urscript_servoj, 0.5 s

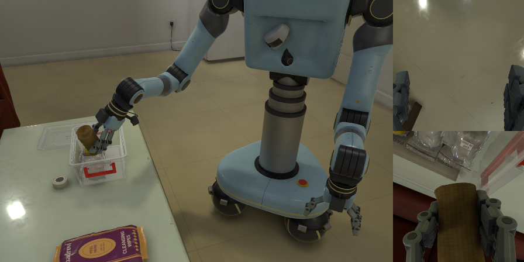R joints 24 29 99 -1 -84 23, 560 -509 555, 38 -49 -79, 43 84 -31, 40. L joints 29 0 93 0 -115 0, 473 241 467, -16 0 -99, 0 100 0, 104. Torso joints 163. Camera 1190 190 1124, -77 -38 -51, -44 90 -1
servoj([0.4109, 0.5059, 1.7360, -0.0234, -1.4743, 0.4035]) # right
rq_move(157) # right
servoj([0.4989, 0.0002, 1.6156, 0.0030, -2.0143, 0.0006]) # left
rq_move(0) # left
set_torso([0.163])

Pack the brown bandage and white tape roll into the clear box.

servoj([0.4225, 0.5190, 1.7004, -0.1125, -1.6593, -0.2074]) # right
rq_move(159) # right
